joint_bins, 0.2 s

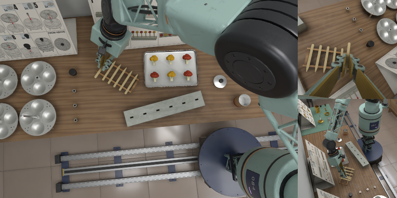R joints 48 53 83 35 43 53, 754 -604 916, 36 20 -91, 77 -62 16, 9. Torso joints 157. Base. Camera 578 -310 1807, -1 -13 -99, -99 10 0

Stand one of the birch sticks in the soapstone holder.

121 110 163 145 86 106 9 128 128 128 128
